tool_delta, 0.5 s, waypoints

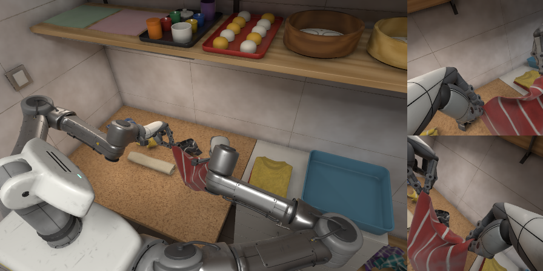R 4 724 630, -8 97 25, 7 -25 97, 0, tips 17 41 135, 26 51 135, 4 48 134, -11 47 60. L -174 723 710, 37 93 6, -48 25 -84, 0, tips 17 -40 135, 26 -51 135, 8 -52 135, -11 -47 60. Base. Camera 1806, -4 69 72, 100 5 0

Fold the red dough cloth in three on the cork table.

R500500500t502519493i497493497m501494497r500499500 L500500500t502481493i497509496m498509495r500501500 B500500500
